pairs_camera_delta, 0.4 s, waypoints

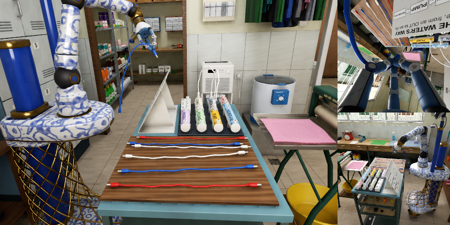R -86 -325 1157, 41 87 -27, 84 -24 49, 0, tips 0 -9 148, 5 3 146, -7 6 149. Base. Camera 1345, -4 -93 -37

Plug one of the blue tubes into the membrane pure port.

position x=-1 y=-21 z=+69 rotation rx=-0.4 ry=-5.9 rz=-1.1 thumb thumb_x=+0 thumb_y=+9 thumb_z=-4 index index_x=-7 index_y=-4 index_z=-4 middle middle_x=+11 middle_y=-8 middle_z=-7 | base forward=+0 left=+0 turn_left=+0.0
